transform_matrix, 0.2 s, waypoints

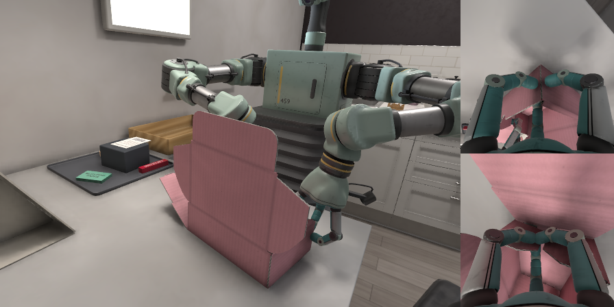R 549 8 30, 35 -1 -94, -79 53 -30, 1, tips 0 -10 131, 5 0 131, -11 3 133. L 490 226 37, 13 -17 -98, 42 90 -10, 15, tips 0 22 131, 10 -2 130, -13 -7 130. Base. Camera 978 379 381, -76 -56 -34, -61 79 5
right matrix: -0.502 -0.791 0.349 0.549 -0.846 0.533 -0.009 0.008 -0.179 -0.300 -0.937 0.030; gripper: 0.001; thumb: 0.000 -0.010 0.131; index: 0.005 0.000 0.131; middle: -0.011 0.003 0.133
left matrix: -0.897 0.423 0.129 0.490 0.400 0.900 -0.173 0.226 -0.189 -0.104 -0.976 0.037; gripper: 0.015; thumb: 0.000 0.022 0.131; index: 0.010 -0.002 0.130; middle: -0.013 -0.007 0.130
base: 0.000 0.000 0.000

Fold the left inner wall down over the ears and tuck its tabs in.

right matrix: -0.490 -0.802 0.341 0.547 -0.855 0.519 -0.006 0.009 -0.172 -0.295 -0.940 0.023; gripper: 0.006; thumb: 0.000 0.005 0.120; index: -0.013 -0.008 0.112; middle: 0.013 -0.008 0.112
left matrix: -0.896 0.425 0.128 0.491 0.402 0.899 -0.173 0.224 -0.189 -0.104 -0.977 0.036; gripper: 0.019; thumb: 0.000 0.022 0.130; index: 0.010 -0.004 0.131; middle: -0.018 -0.008 0.131
base: 0.000 0.000 -0.001
